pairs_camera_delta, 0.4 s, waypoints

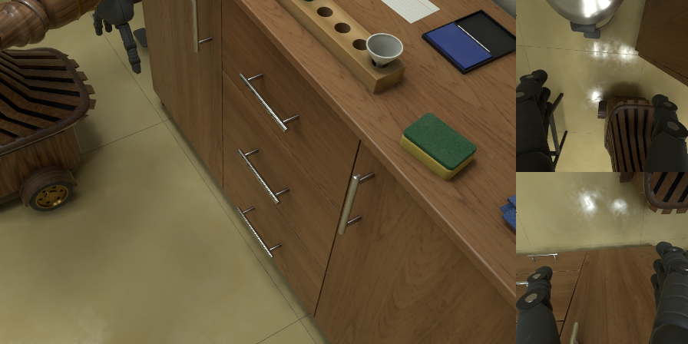R -298 -277 1360, -4 61 79, -52 -69 50, 126, tips 0 -75 145, 23 74 147, 0 74 147, -23 74 147. L -408 -752 1718, -4 61 79, 52 69 -50, 126, tips 0 76 145, 23 -74 147, 0 -74 147, -23 -74 147. Camera 1186, 4 -61 -79

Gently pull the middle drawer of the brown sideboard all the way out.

R: position x=-1 y=+19 z=+24 rotation rx=+0.0 ry=+0.0 rz=+0.0 | L: position x=-1 y=+19 z=+25
